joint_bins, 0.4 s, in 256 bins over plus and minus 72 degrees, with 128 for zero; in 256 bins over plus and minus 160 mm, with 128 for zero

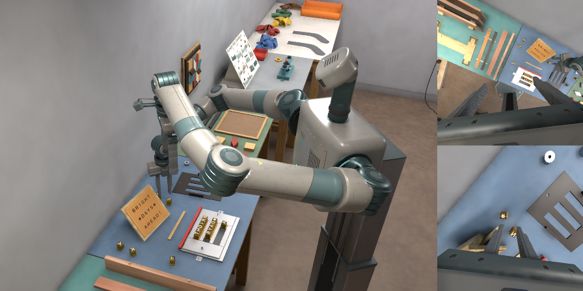R joints 52 63 -77 89 -107 68 -68, 543 -496 62, -1 1 -100, -100 -7 1, 36. L joints 107 1 -80 79 105 -103 81, 569 -103 544, 0 0 -100, 0 -100 0, 128. Torso joints 934. Base. Camera 729 989 1359, -23 -79 -57, -96 26 3

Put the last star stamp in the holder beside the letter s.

129 126 129 119 130 128 117 72 128 128 128 128 128 128 128 255 128 128 128 128
